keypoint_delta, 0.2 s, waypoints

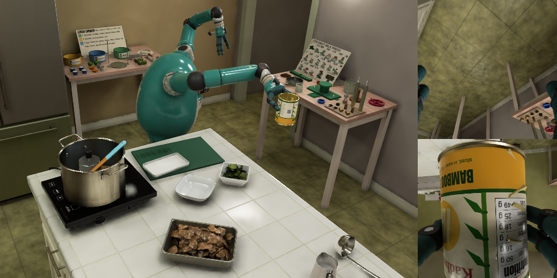R 375 737 1596, 41 34 -84, 90 1 44, 77, tips 0 -50 145, 12 44 147, -12 44 147. L 144 810 2567, 28 95 -11, 37 0 93, 126, tips 0 75 145, 12 -74 146, -12 -74 146. Base. Camera 1115, 3 50 87, 100 -6 0

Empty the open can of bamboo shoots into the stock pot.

R498500497513500507486500494t500525498i500480498m500480498 L498499497500499501500500501t500500500i500500500m500499500 B484483456
